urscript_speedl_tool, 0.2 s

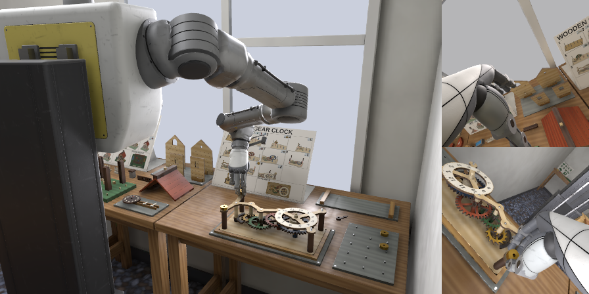R 67 511 1147, 1 100 0, -22 1 -98, 15, tips 16 35 134, 26 67 135, 6 67 135, -11 44 66. L -286 237 1387, 0 100 0, -33 0 -94, 104, tips 9 10 133, 25 -112 135, 6 -113 135, -11 -113 131. Base. Camera 607, -1 29 96, 100 2 0

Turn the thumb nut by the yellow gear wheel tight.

speedl(in_tool([0.002, -0.001, 0.001, -0.01, 0.01, 2.17]), a=5) # right
rq_move(254) # right
set_thumb([0.000, 0.000, 0.000]) # right
set_index([0.000, 0.000, 0.000]) # right
set_middle([0.000, 0.000, 0.000]) # right
set_ring([0.000, 0.003, -0.009]) # right
speedl(in_tool([0.002, 0.000, -0.001, 0.00, 0.00, 0.00]), a=5) # left
rq_move(0) # left
set_thumb([0.000, 0.000, 0.000]) # left
set_index([0.000, 0.000, 0.000]) # left
set_middle([0.000, 0.000, 0.000]) # left
set_ring([0.000, 0.000, 0.000]) # left
set_base([0.000, 0.000, 0.00])
